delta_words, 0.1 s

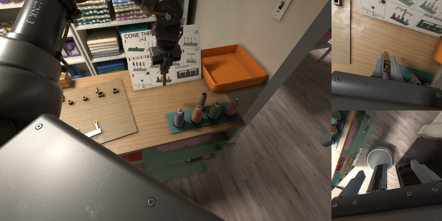R 346 255 90, 0 100 0, 87 0 -49, 110. L -8 439 529, -7 98 20, 96 1 28, 13. Base. Head 29 54. Camera 1524, 0 81 58, 100 0 0

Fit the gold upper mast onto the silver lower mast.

R right 0 tipaway 0 L right 56 up 14 near 16 cw 1 close 13 B500500500
